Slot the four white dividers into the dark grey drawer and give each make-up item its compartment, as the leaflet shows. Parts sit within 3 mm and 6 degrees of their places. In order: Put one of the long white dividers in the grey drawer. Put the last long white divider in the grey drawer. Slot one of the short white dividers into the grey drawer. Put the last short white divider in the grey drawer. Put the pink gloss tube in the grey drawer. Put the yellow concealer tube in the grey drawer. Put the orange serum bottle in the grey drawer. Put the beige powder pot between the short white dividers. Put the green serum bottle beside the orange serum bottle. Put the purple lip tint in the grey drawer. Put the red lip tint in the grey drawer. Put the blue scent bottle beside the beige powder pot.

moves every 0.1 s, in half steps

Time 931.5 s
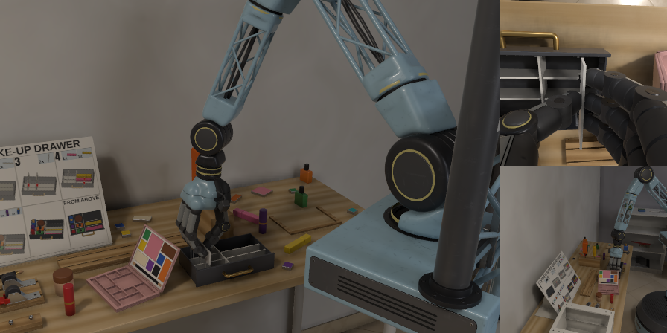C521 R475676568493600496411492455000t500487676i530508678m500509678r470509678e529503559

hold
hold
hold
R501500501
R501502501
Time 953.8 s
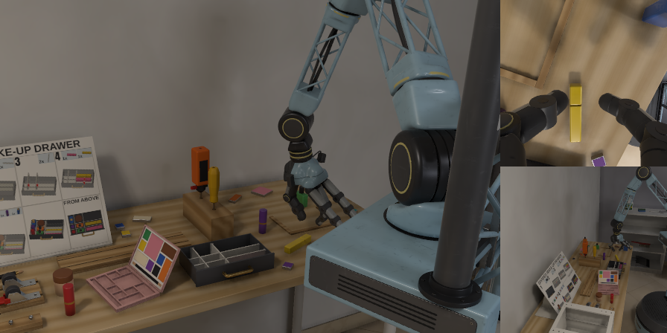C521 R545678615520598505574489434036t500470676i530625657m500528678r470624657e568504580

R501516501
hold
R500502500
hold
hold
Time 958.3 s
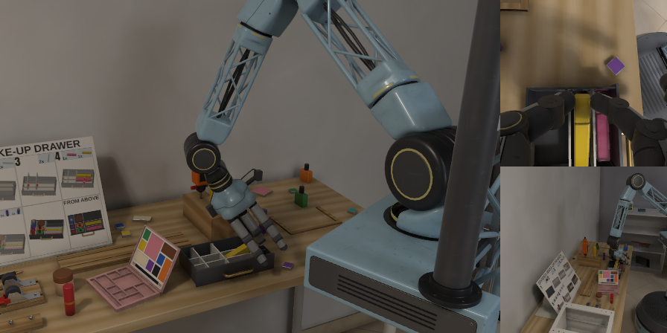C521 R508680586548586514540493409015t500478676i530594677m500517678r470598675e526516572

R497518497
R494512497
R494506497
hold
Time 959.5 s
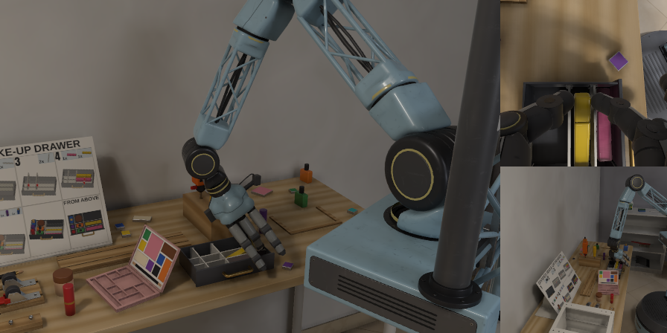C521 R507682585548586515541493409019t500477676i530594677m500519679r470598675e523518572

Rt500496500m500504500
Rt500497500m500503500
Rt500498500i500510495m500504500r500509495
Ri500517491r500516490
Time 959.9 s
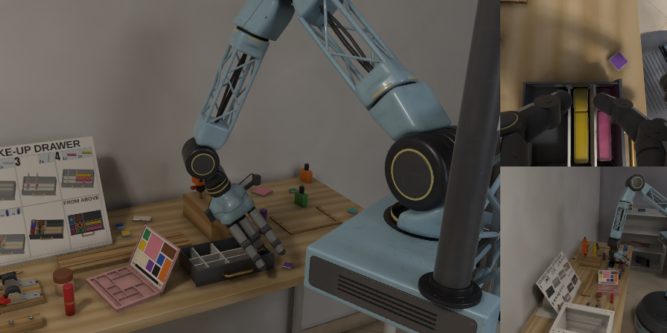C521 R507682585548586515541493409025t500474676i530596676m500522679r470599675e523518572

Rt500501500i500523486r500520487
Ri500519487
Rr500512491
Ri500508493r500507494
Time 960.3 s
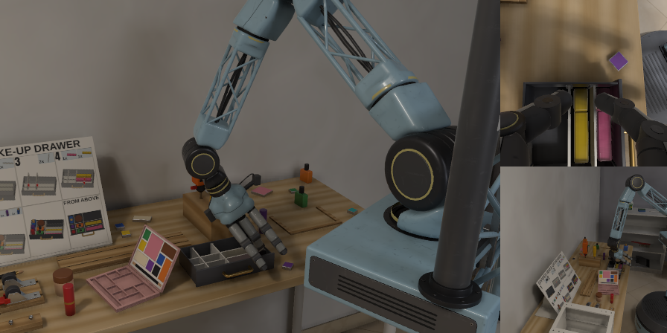C521 R507682585548586515541493409026t500475676i530619662m500524679r470619662e523518572

Ri500505495r500505495
R500490500
R500472500r500502498
R503452508501502501500t500497500m500503499
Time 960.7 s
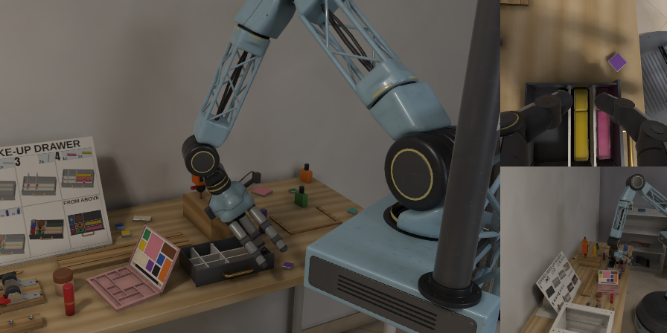C521 R506679585548586515541493409026t500475676i530624657m500524679r470624657e525516571

R509438522503506503500i500501500e546456489
R517444543504512507500i500501500
R526462571508518512500m500501500
R531480592510522515500
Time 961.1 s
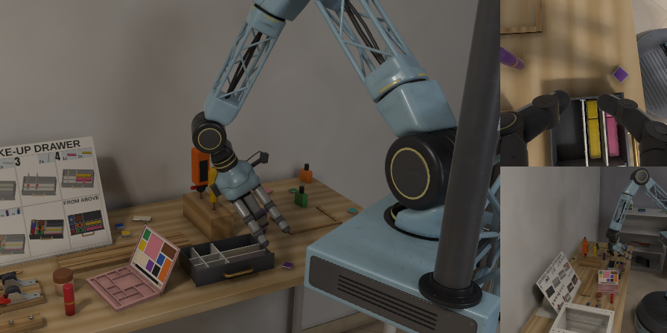C521 R509669592545588515535498407031t500472676i530625656m500526678r470625657e535507570

R539488605511526518500
R542492613511526518500
R544494615512528519500
R542496613511528521500
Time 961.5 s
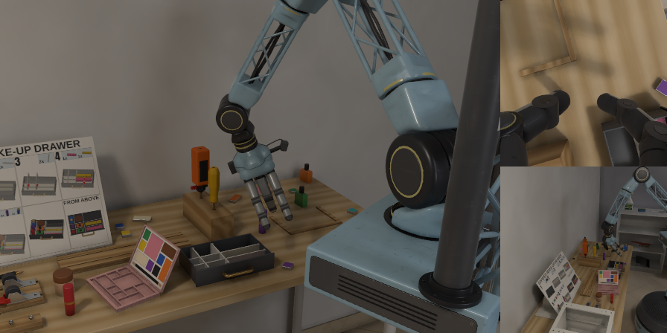C521 R517667615537592514517508402031t500472676i530625657m500526678r470625657e547506574

R544494615509528519500
R545494616509528519500
R541494615509528520500e562518536
R541494612509530519500
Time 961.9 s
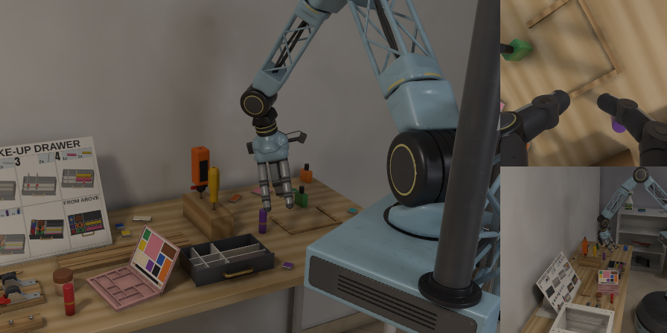C521 R527666642525596513490516402031t500472676i530625657m500526678r470625657e560509582

R542496613506530520500
R543494615506530520500
R544494615505530518500
R542494613503530520500
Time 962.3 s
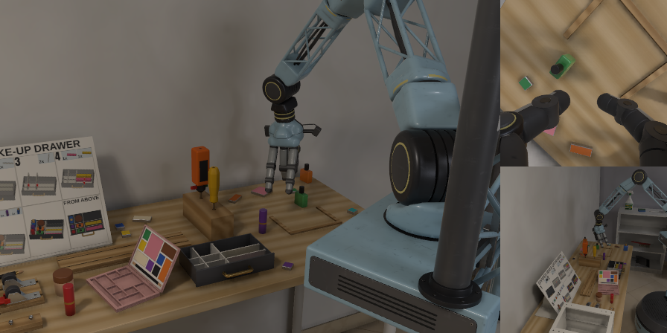C521 R536664667514598512466516407031t500472676i530625657m500526678r470625657e572516590

R541496615504530520500
R544496615504530520500
R542496613502530518500
R541496612502530518500
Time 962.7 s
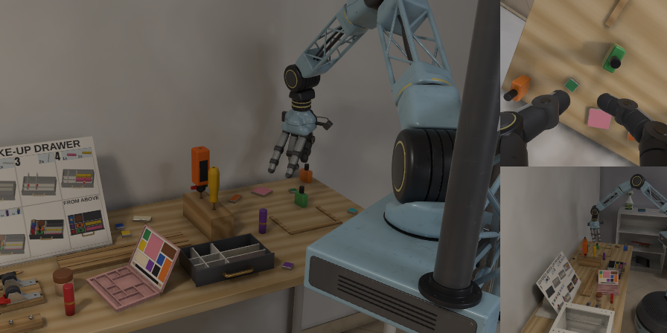C521 R544663691503599510444510418031t500472676i530625657m500526678r470625657e584528599

R539496610502528518500
R537496603501528517500
R533496594499526516500
R530500580499520513500
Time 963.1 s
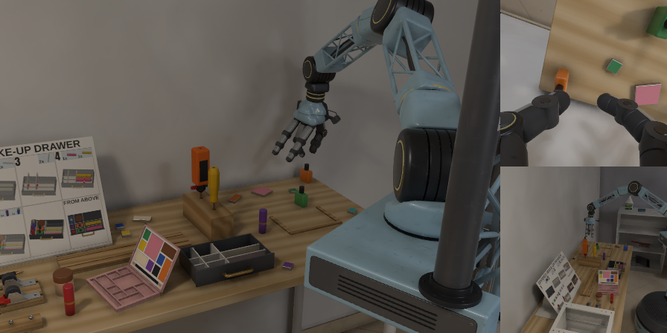C521 R552663713493599509427501432031t500472676i530625657m500526678r470625657e590544608

R523504566500516511500
R516514548500512508500
R509530528502508504500
R503534511501504501500
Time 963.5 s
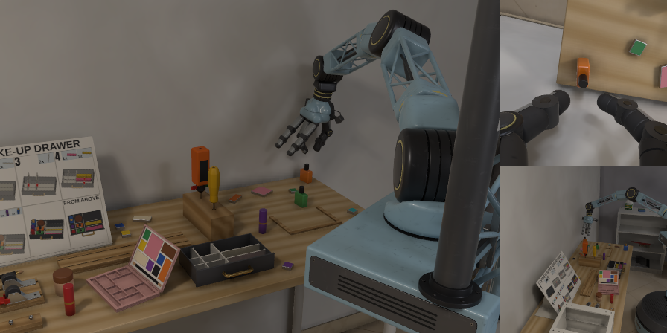C521 R556666724488599509421496439031t500472676i530625657m500526678r470625657e592557613

R500526503
R500514500
hold
hold
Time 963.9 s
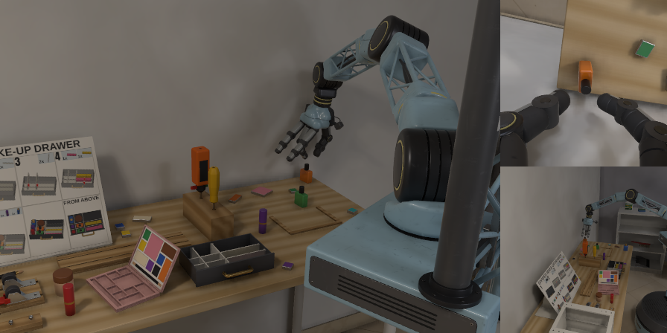C521 R556670725488599510421496439031t500472676i530625657m500526678r470625657e591559613

hold
hold
R493512504
R486524506
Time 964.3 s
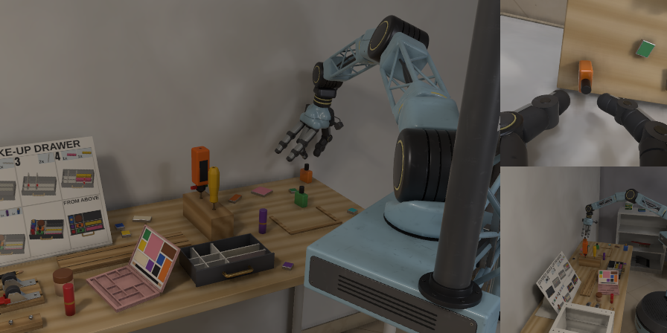C521 R556670725488599510421496439031t500472676i530625657m500526678r470625657e591560614

R485534505
R490532505t500502500m500499500
R496532502t500505500m500496500
R499530501
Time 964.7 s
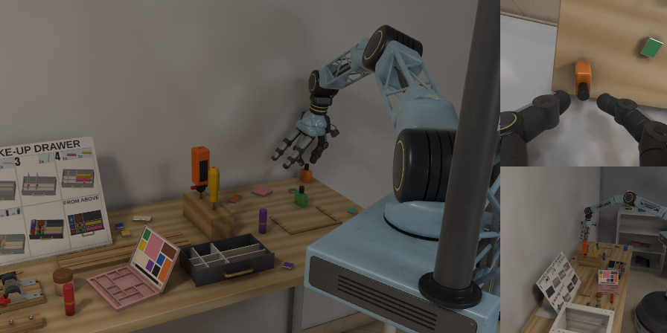C521 R553677726488599510421496439029t500473676i530625657m500525678r470625657e589566615

R500522500t500505500m500496500
R500514500t500505500m500496500
R500506500t500505500m500496500
Rt500505500m500496500
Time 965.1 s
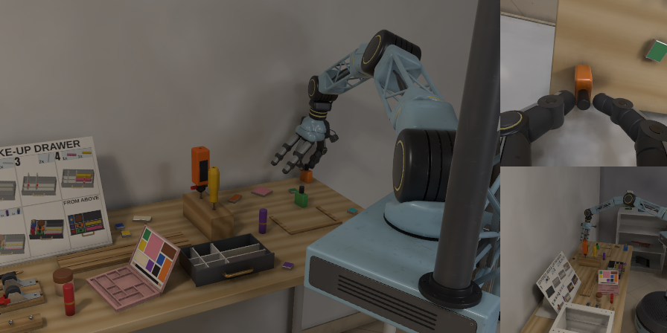C521 R553681726488599510421496439018t500479676i530625657m500521678r470625657e589568616

Rt500505500m500496500
Rt500505500m500496500
Rt500501500m500499500
Rt500503499i500499501m500495498r500498502
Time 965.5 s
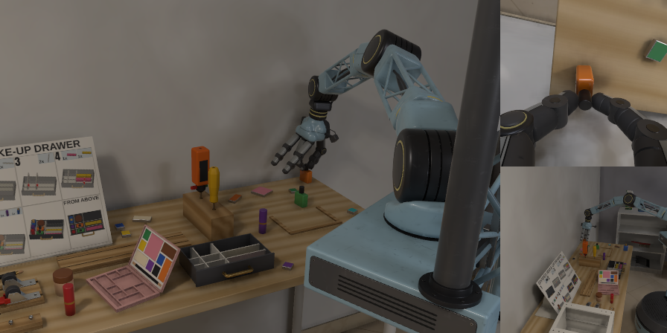C521 R553681726488599510421496439013t500482676i530625657m500519678r470625657e589568616

Rt500505497i500495505m500490496r500493506
Rt500506497i500491508
Rt500507497i500491507m500489496r500492506
Ri500492506r500492506
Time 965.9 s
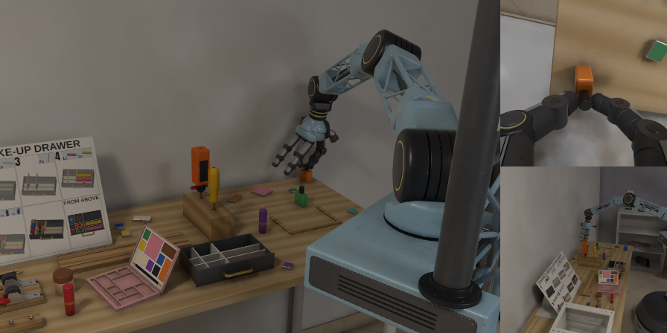C521 R553681726488599510421496439011t500483675i530616664m500517678r470617663e589568616

Ri500492506r500492506
R500496500i500492505r500492505
R500480500i500492505r500492505
R500460497i500493504r500492505
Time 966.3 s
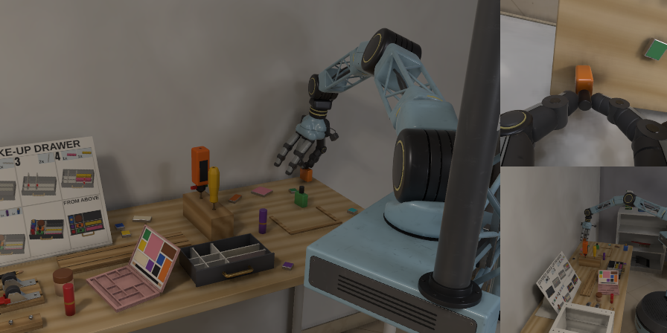C521 R553679726488599510421496439011t500483675i530607670m500517678r470607670e589567615

R498430496500502500500i500493504r500492505
R495410490500504500500i500493504r500492505
R489400476500508500500i500494503r500492504e509420478
R479408455497514500500
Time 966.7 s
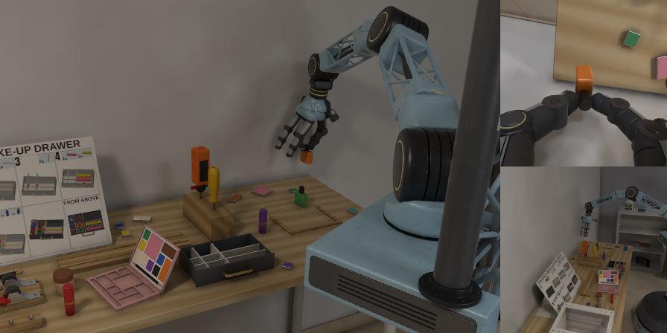C521 R552663724488599511419496442011t500483675i530600674m500517678r470599675e590554612

R466428430496522499500i500497501
R454450408496528499500i500497501r500497501
R450466396496532499500
R450474393496534499500i500497501
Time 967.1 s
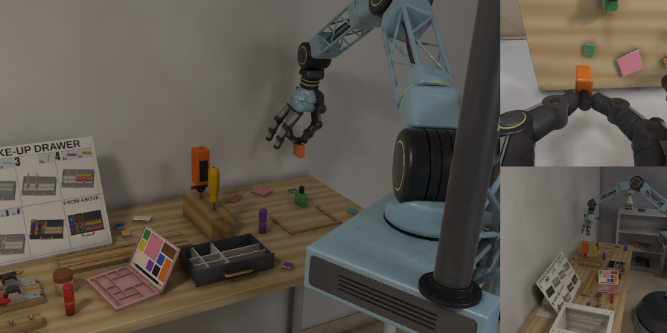C521 R543650703491599511408496462011t500483675i530596676m500517678r470594676e587531601

R447478393496536499500
R447478393496536499500
R448478391496534499500
R448478391496534499500
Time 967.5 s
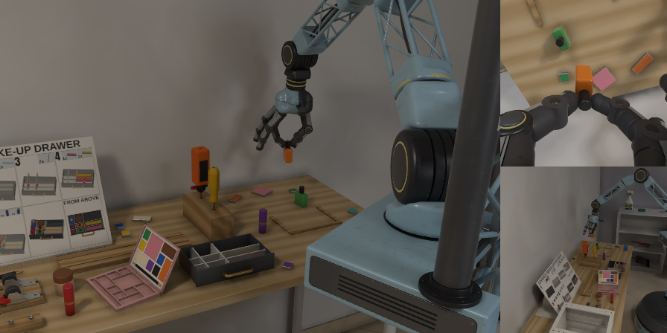C521 R533646683494599512401496485011t500483675i530594676m500517678r470594676e577512588

R448478391496534499500
R447476393496534499500
R447478393496534499500
R447478393499534499500
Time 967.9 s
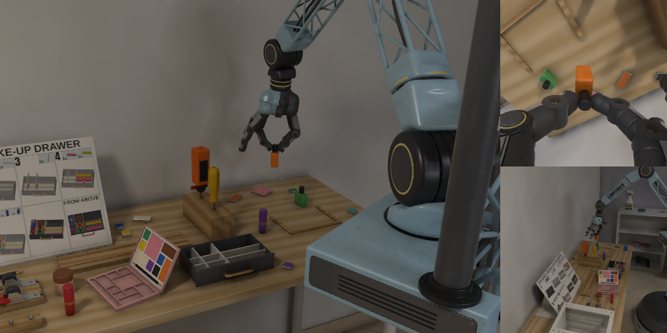C521 R521641657498599511401497514011t500483675i530594676m500517678r470594676e566499574

R448478391499536499500
R448476391499536499500
R448478394499534499500
R447480393499534499500
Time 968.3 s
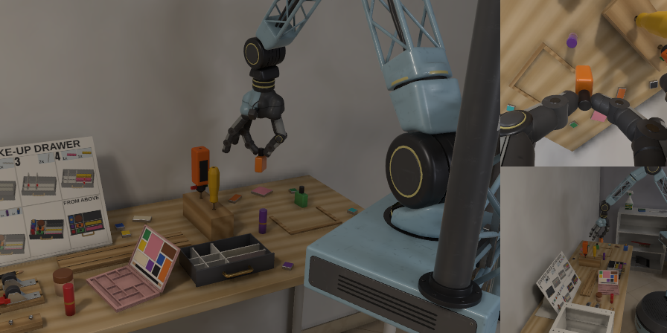C521 R510637634502599511408497539011t500483675i530594676m500517678r470594676e556490557

R447478393499534499500
R447478393500536497500
R448478391500536497500
R448478391500534497500
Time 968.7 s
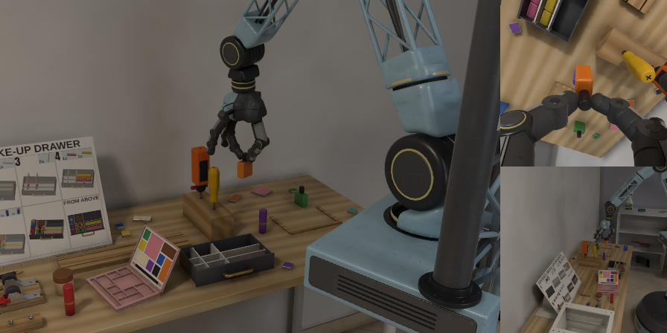C521 R499632610506599511421498562011t500483675i530594676m500517678r470594676e549484541

R450478393501534499500
R448478394501534499500e490482444
R450480396501534499500
R451486400501534499500
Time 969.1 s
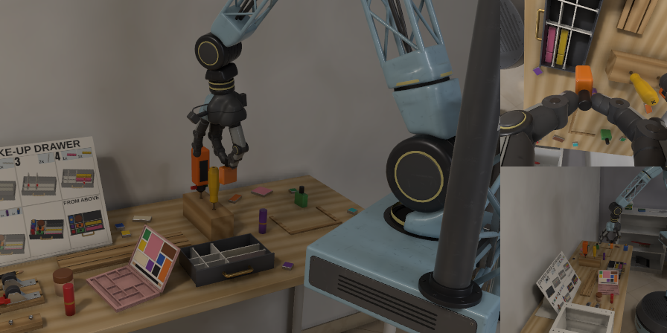C521 R488628588510599511439497579011t500483675i530594676m500517678r470594676e546480528

R457504411501530499500
R462524426500524500500
R474554449500516500500
R483576465500510500500
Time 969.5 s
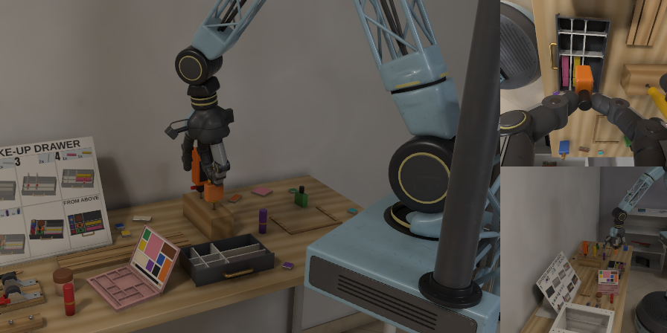C521 R481635574512599511453496588011t500483675i530594676m500517678r470594676e540481523

R492590482500506500500
R497594494
R501590501
R500582500
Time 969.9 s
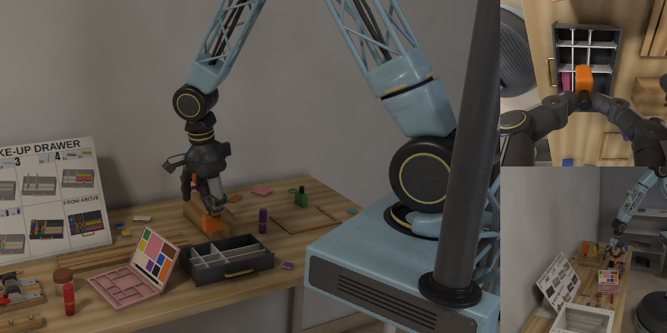C521 R480655572513599510455497589011t500483675i530594676m500517678r470594676e526489529

R500566500
R500552500
R501534501
R500520500
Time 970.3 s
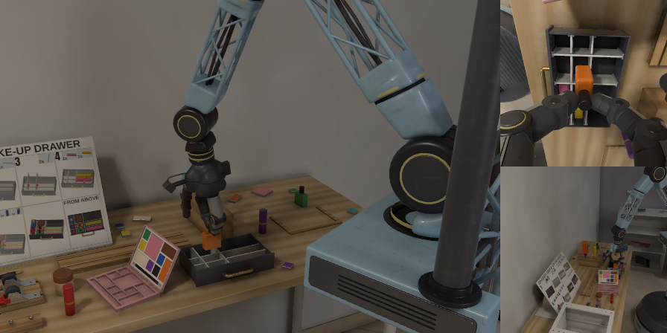C521 R480665572513599510455497589011t500483675i530594676m500517678r470594676e518495533

R500508500
hold
hold
R504510496503500503500
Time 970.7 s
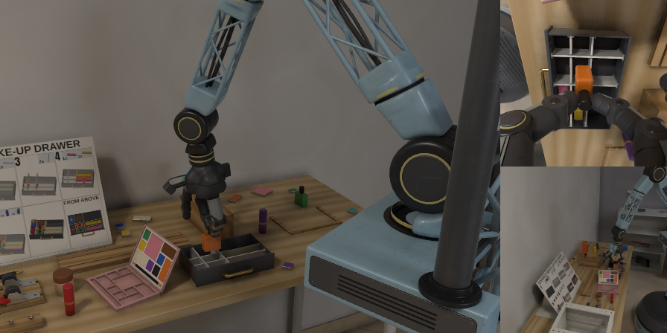C521 R480666572512599510454496589011t500483675i530594676m500517678r470594676e517496533

R508524494506500503500
R505536494
R501542499
R500542500
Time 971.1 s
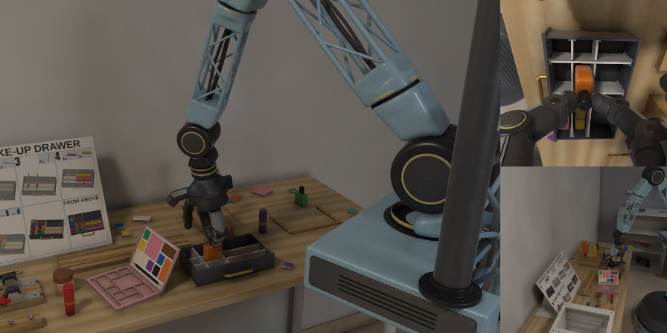C521 R481674571511599513455494589011t500483675i530594676m500517678r470594676e512499533

R500534500
R500524500
R501518501
R501516501
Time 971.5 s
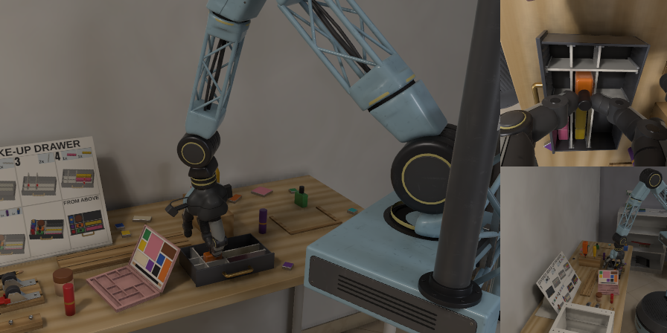C521 R481679572511599513455494589011t500483675i530594676m500517678r470594676e507504534

R500512500t500505498m500492497
Rt500502499m500497499
R500502500t500499500m500501500
R500500500
Rt500499500m500501500
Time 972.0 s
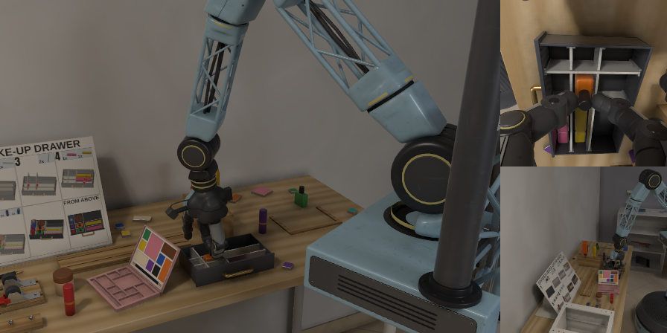C521 R481680572511599513455494589014t500482676i530594676m500519678r470594676e506505534

Rt500499500m500501500
Rt500497500m500502500
hold
Ri500502499r500502499
Rt500498500i500515492r500515492
Rt500498500i500520489r500517491
Rr500517490
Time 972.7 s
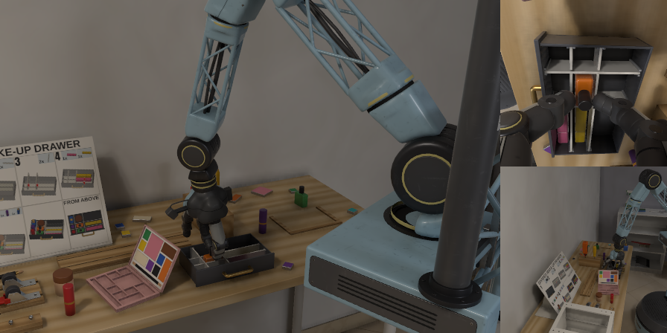C521 R481680572511599513455494589019t500478676i530605671m500521678r470605671e506505534

Ri500515490r500516489
Ri500512491r500514490
Ri500510492r500511492
R500498500
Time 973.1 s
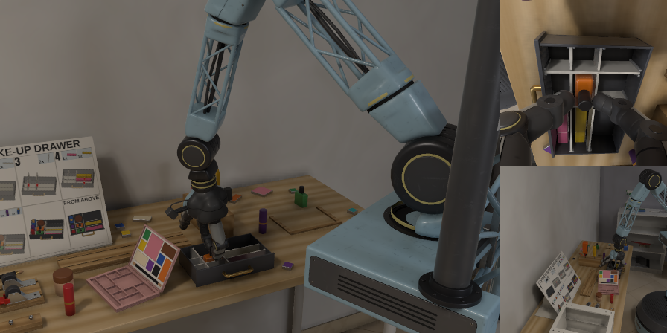C521 R481680572511599513455494589020t500477676i530622660m500521678r470623659e506505534

R500482500r500502498
R500462500
R500434500r500502498e549456488
R497416497t500498500m500502500r500503497e565446484
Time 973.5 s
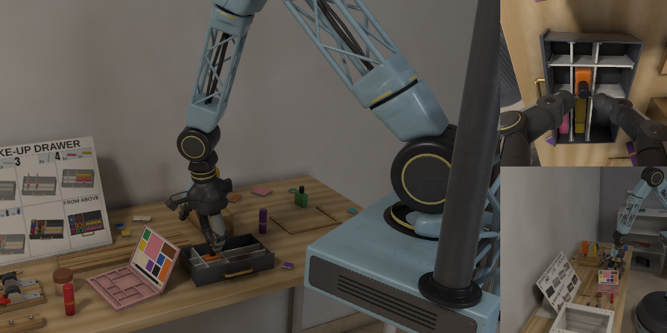C521 R481673571511599513455493589020t500477676i530624657m500521678r470622660e512499533

R483412495499502501500t500494500m500505500
R464424488496500504500t500491500m500509500
R438450481495500509500t500489500m500511500r500504496
R417476477492500512500t500488500m500512500
